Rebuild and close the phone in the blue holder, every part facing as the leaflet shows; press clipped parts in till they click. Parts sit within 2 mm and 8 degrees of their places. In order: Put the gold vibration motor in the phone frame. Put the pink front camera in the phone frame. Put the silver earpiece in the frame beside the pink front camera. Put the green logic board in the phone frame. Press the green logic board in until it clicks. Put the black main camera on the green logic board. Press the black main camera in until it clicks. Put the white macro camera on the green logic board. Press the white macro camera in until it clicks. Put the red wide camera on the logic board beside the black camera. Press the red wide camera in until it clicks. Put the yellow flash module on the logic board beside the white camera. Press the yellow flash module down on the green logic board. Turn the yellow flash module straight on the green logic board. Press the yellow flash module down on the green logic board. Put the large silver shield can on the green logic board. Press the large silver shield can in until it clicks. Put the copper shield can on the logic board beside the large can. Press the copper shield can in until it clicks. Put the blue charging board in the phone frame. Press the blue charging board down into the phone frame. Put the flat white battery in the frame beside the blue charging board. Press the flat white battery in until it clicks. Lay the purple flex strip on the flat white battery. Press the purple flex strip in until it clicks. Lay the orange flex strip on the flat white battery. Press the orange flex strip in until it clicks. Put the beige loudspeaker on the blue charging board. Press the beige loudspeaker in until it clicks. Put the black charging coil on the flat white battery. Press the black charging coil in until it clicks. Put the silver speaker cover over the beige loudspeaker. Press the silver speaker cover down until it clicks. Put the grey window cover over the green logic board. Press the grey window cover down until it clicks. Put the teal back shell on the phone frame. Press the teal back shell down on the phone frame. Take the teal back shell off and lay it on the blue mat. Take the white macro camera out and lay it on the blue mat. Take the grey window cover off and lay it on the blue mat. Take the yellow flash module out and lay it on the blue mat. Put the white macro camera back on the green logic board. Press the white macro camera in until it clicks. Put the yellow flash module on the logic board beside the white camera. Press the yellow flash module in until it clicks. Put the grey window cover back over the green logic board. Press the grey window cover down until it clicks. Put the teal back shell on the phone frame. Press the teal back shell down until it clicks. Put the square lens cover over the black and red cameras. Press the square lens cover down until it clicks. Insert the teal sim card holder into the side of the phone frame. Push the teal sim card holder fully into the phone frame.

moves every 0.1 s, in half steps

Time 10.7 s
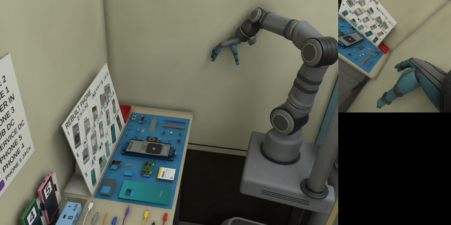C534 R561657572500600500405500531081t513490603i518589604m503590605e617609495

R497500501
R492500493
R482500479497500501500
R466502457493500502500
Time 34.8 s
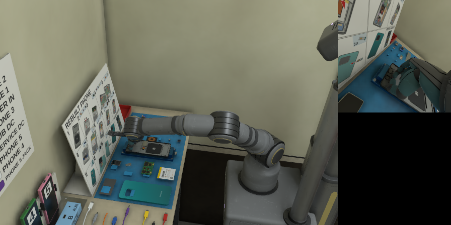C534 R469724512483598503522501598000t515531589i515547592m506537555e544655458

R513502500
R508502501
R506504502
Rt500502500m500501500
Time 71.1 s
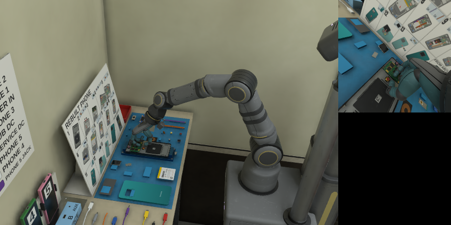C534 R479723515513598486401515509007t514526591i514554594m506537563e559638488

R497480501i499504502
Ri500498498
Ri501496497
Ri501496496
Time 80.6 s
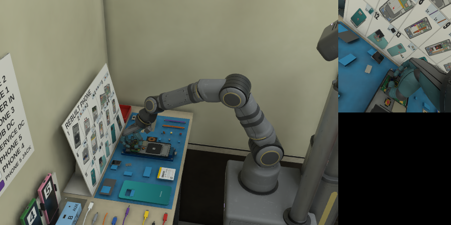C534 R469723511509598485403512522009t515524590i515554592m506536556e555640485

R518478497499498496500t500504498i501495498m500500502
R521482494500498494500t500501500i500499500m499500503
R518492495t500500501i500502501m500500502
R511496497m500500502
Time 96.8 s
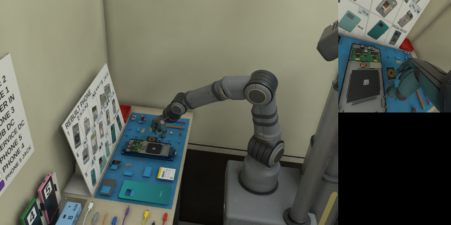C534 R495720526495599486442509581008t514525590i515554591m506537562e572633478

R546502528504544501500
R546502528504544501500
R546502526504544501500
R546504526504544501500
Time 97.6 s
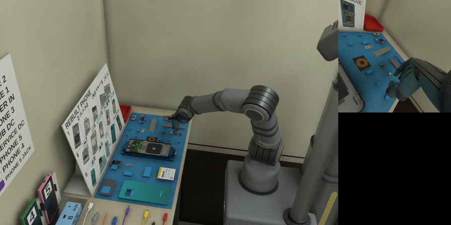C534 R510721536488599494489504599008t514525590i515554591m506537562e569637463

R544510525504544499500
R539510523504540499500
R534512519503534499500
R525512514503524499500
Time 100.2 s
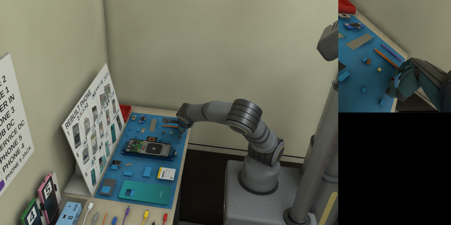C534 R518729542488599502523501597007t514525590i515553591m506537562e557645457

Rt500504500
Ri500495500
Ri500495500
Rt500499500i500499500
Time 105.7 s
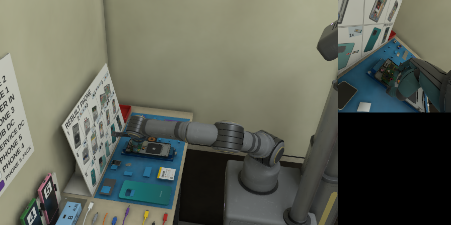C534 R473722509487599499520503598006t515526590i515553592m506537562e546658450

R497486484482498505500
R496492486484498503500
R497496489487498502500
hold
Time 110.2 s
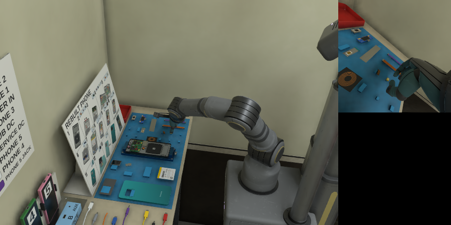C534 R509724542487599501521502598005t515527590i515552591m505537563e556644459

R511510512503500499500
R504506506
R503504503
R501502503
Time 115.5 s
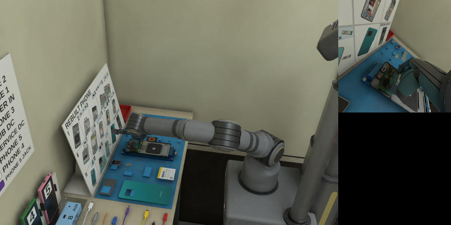C534 R474723514488599502524501597000t515531590i516546592m505537554e544659452

R500504500500508500500
R499504502500506500500
R499506502
hold
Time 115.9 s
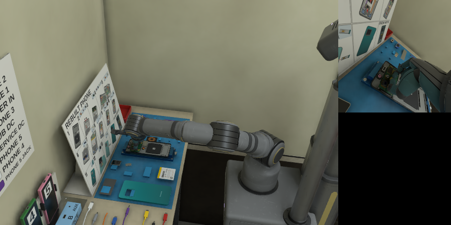C534 R474724514488599502528501596000t515531590i516546592m505537554e543660452

hold
hold
Rt500502499i500498499
Rt500500501i500499500
Rt500499500i500501500
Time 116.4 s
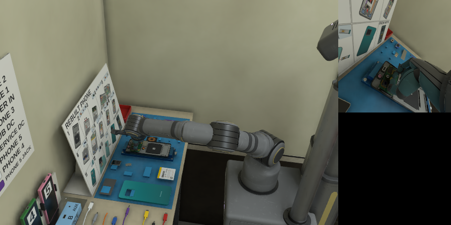C534 R474724514488599502528501596000t515531590i516546592m505537554e543660452

Rt500498500i500502500
Rt500497500i500503500
Rt500496500i500504500
Rt500495500
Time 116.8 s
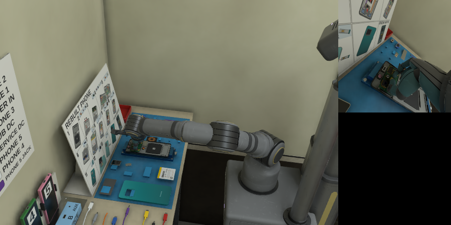C534 R474724514488599502528501596002t515529590i516550592m505537554e543660452

Rt500495501
Rt500495501
hold
R501498498t500495501
R501494498t500495502
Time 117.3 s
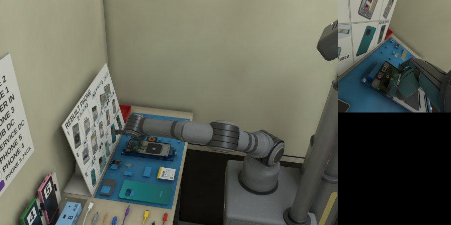C534 R474724515488599502528501596005t515527589i516551592m505537554e543660452

R499488496497500501500t500495502i500501500
R496480492493498502500t500495502
R494480492489498503500t500501500i499502500m500500503
R493484489484498505500t500503500m500500505
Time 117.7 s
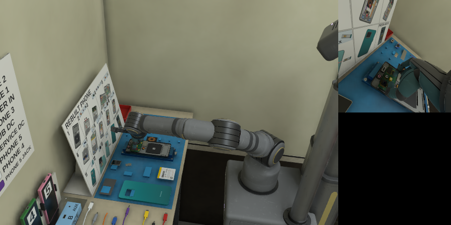C534 R473721513487599499527505596009t515523591i516552592m505537555e544658453

R494490487482498505500m500500505
R496496488484498503500m500500505
R496498492491498503500
hold
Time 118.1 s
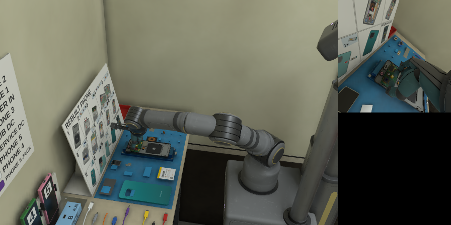C534 R472720511485598490526514596007t515525591i515553592m505537560e544655456

Rm500500501
hold
hold
R500508500498498499500
R502514501
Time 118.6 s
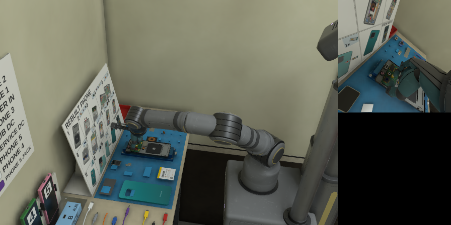C534 R472721510484598488525515596007t515526591i515553592m505536562e545655456

R502518501499498497500
R501516503
R499518502
R500522500
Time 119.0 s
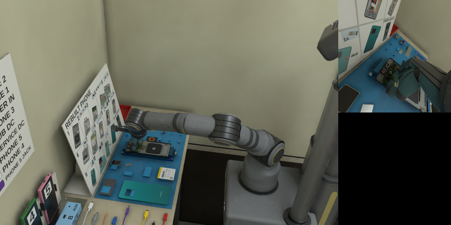C534 R472723511485598489524515596006t515526591i515552590m505536562e544656456

R499528497e494514492
R497530497e494516492
R497528495i499503504
Ri499504505
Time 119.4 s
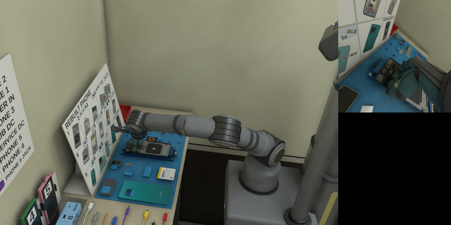C534 R473724511484598489524514596006t515525590i516550587m505536562e543657455

Rt499502500i498505506
Ri498505507
R497516497i498506508
R497504497i498507509
R497494497i498508509
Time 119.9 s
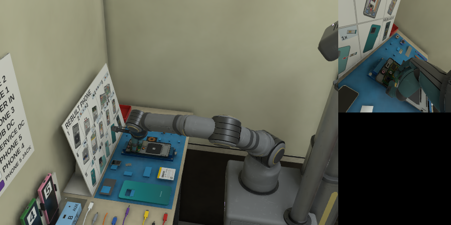C534 R473724511485598489524514596006t514525591i515550590m505536562e544657455

R497488497t500502500
R498484499t501500500i498508505
R499482502
R501484503t500499500i499504501
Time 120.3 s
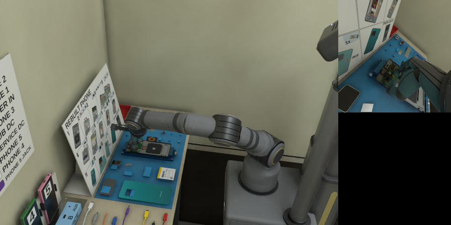C534 R472721510485598488524515596008t515527590i513558597m505536562e544656456

Ri501497497
Ri502495495
Ri501495496
hold
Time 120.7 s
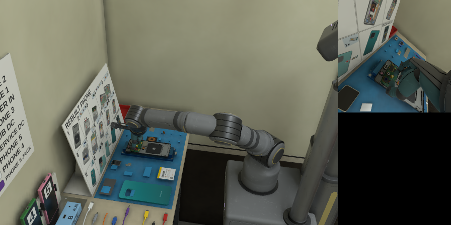C534 R472720510485598488524515596007t514526590i515554592m505536562e545655456

R499502502
R499510502499498502500
R499516502499496502500
R500518500
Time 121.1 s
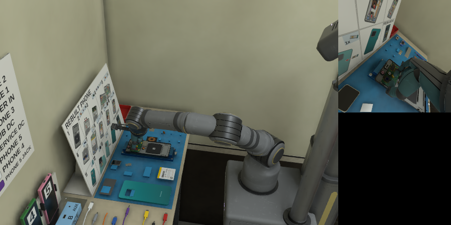C534 R472722510485598488523516596007t514526590i515553592m505536562e545655456

R500518500
R500522500
R500528500
R499534497
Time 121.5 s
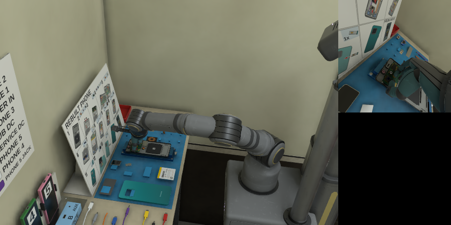C534 R472723511484598488522515596006t514526590i515551589m505536562e544656455

R497538495
R497538495i499504505
Ri498505506
Rt500502501i498506508
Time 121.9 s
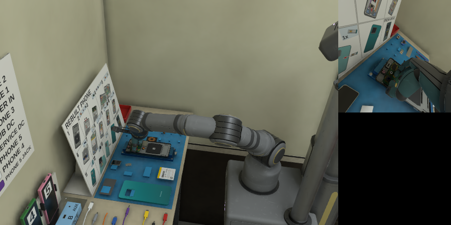C534 R472724511483598489522515596006t515525589i516550586m505536562e544657455

R498532493i498507509
R497520495t500501503i498508510
R497508495
R497496495i497510510
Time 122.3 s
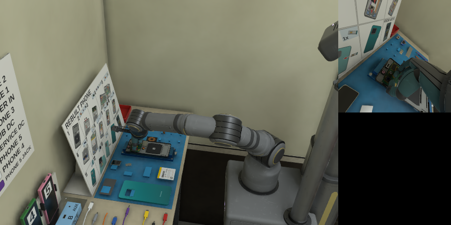C534 R472724511484598489523515596004t515527591i516550589m505536562e544656455

R497488497498498499500i497511509
R498484499t500499499
R501482503
R501486503
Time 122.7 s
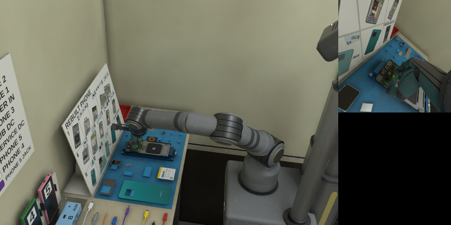C534 R472720510484598488522515596010t515526591i513560598m505536562e545655456

Ri501498498
Ri502494495
Ri502494494
Ri501496496
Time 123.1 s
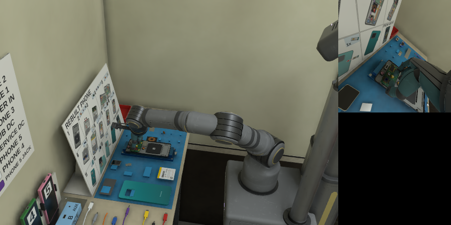C534 R472720510484598488522515596008t515526590i515554593m505536562e545655456

Ri501495498
R499500502501496498500t500502500i500496500
R501500504503488499500t500503500i500497500
R502500507506480500500t500499500i500499500
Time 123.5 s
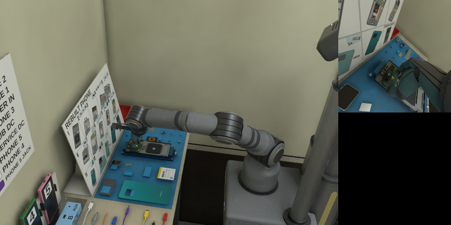C534 R472720511485598488519515597004t515527591i515550592m505536562e545654456

R503500509509472499500t500504498i501495497m500500499
R503500511509468499500t499500500i500499500m500500501
R503502511511464499500t500502499i500497499m499500500
R503502511510464501500t501507497i501494497m500500498
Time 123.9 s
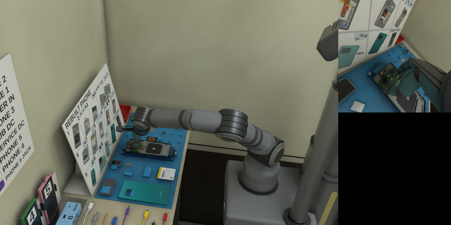C534 R473720512488599492498508600001t515529590i515548591m505536562e548652456

R503504511510466501500t500501501i500502501m500500501
R503504511508470501500m500500501
R503506509508474501500
R502504507506482502500
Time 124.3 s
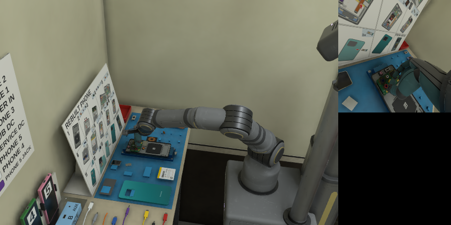C534 R473721514489599495479503598000t515530591i516550592m505536562e552649456

R501504504504488501500t500499500
hold
R500502500
hold
R501502503500500500500
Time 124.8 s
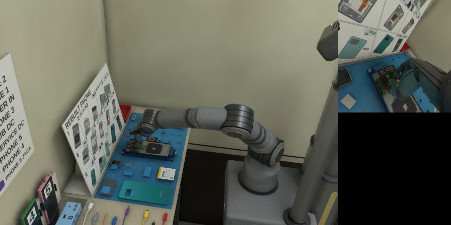C534 R473721514488599496476501597002t515529590i515550592m505536562e552648456

hold
hold
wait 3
R500504500500496500500
R500510500500494500500
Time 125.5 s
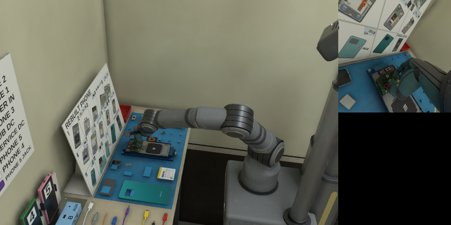C534 R473722515488599496475501597002t515529590i515550592m505536562e552648457

R500512500
hold
R499504502
R499502502
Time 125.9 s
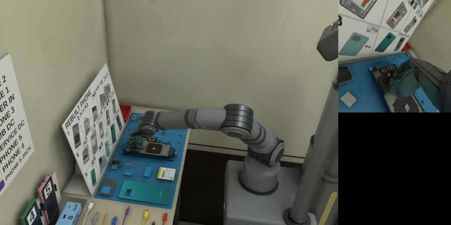C534 R473723514488599495473501596002t515529590i515550592m505536562e552648457

Rt500505500i500495500
hold
Ri500495500
Rt500500499i500499499
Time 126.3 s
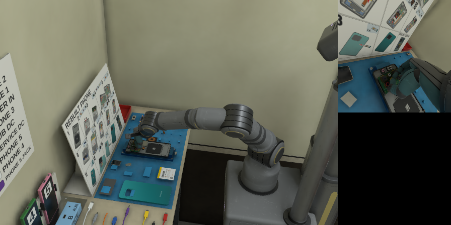C534 R473724514488599495473501596000t515532591i515547593m505536562e552648457

Rt501502498i501497498m500500499
R499498502t501503497i501496497m500500497
R500496500500506500500t501504498
R500496500500516500500t500504498m500500497
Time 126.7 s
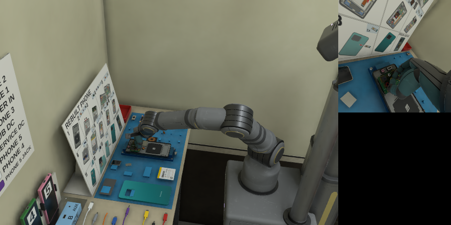C534 R473723514488599496474501597000t515531590i516546592m505536560e552648457

R500498500500526500500m500500497
R500500500501530498500
R501500498501530498500m500500497
R503500499500532500500
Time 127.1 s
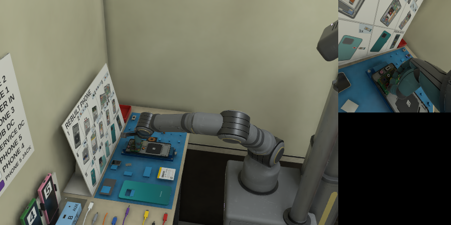C534 R473723514488599498491501600000t515531590i516546592m505536557e549652454

R502500501500532500500
R500498500500532500500m500501498
R500500500500530500500
R500500500500530500500
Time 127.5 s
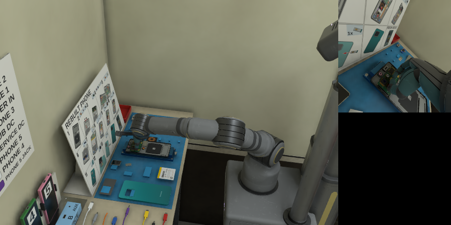C534 R474723514488599500510501599000t515531590i516546592m505537554e546656452

R502500501500526500500
hold
hold
hold
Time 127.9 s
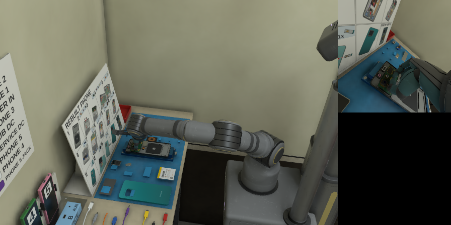C534 R474723514488599502522501598000t515531590i516546592m505537554e544659452

R499500502500506500500
R499502504500510500500
R499504504
R499506502
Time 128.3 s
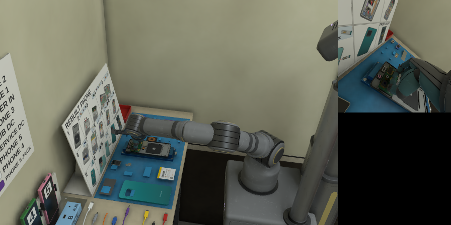C534 R474723514488599502526501597000t515531590i516546592m505537554e543660452

hold
hold
hold
Rt500502499i500498499
Rt500499500i500499500
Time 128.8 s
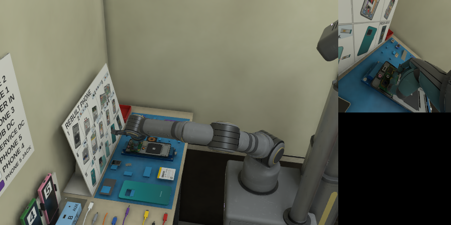C534 R474724514488599502526501597000t515531590i516546592m505537554e543660452

Ri500501500
Rt500498500i500502500
Rt500497500i500503500
Rt500496500i500504500
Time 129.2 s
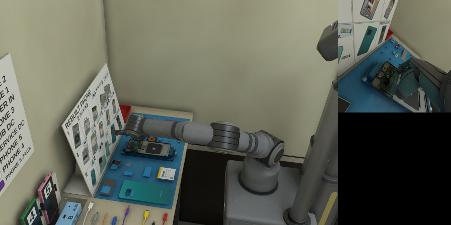C534 R474724514488599502526501597000t515530590i516548592m505537554e543660452

Rt500495501
Rt500495501
Rt500495501
Rt500495501
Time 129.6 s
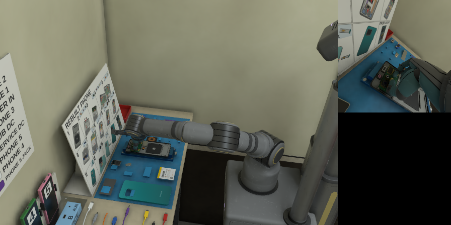C534 R474724514488599502526501597005t515527589i516551592m505537554e543660452

R500498500
R498494499t500495502
R499488497497500501500t500495502i500501500
R496480492493500502500t500495502
R497480491487498502500t500501500i499502500m500499503
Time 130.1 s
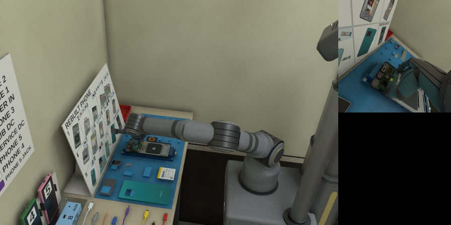C534 R474722514487599501526503596010t515523591i516552592m505537554e544659453

R494484487482498505500t500503500m500500505
R494490487482498505500t500503499m500499506
R496496488485498506500m500500505
R498498493491498503500m500499503
